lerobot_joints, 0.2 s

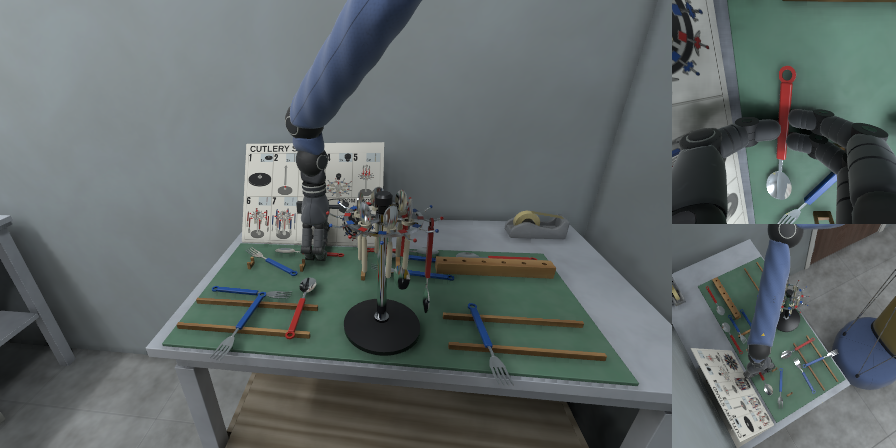R joints 82 15 -127 66 -51 7 -31, 866 -131 13, 0 0 -100, -100 5 0, 7, tips 0 -15 158, 15 14 160, -15 14 160. Torso joints 894. Base. Camera 76 -320 504, 88 16 -44, 15 -99 -5
{"j1.pos": 81.6, "j2.pos": 15.4, "j3.pos": -126.8, "j4.pos": 66.3, "j5.pos": -51.0, "j6.pos": 6.6, "j7.pos": -31.2, "grip.pos": 4, "thumb_x.pos": 0.0, "thumb_y.pos": -15.3, "thumb_z.pos": 157.9, "index_x.pos": 15.2, "index_y.pos": 13.9, "index_z.pos": 159.7, "middle_x.pos": -15.2, "middle_y.pos": 13.7, "middle_z.pos": 159.9, "t1.pos": 894.3, "forward.pos": 0.0, "left.pos": 0.0, "turn_left.pos": 0.0}

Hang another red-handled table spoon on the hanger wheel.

{"j1.pos": 82.0, "j2.pos": 15.6, "j3.pos": -126.7, "j4.pos": 66.8, "j5.pos": -51.3, "j6.pos": 6.6, "j7.pos": -31.0, "grip.pos": 0, "thumb_x.pos": 0.0, "thumb_y.pos": -12.3, "thumb_z.pos": 156.5, "index_x.pos": 15.2, "index_y.pos": 12.1, "index_z.pos": 158.7, "middle_x.pos": -15.2, "middle_y.pos": 10.9, "middle_z.pos": 158.9, "t1.pos": 894.3, "forward.pos": 0.0, "left.pos": 0.0, "turn_left.pos": 0.0}
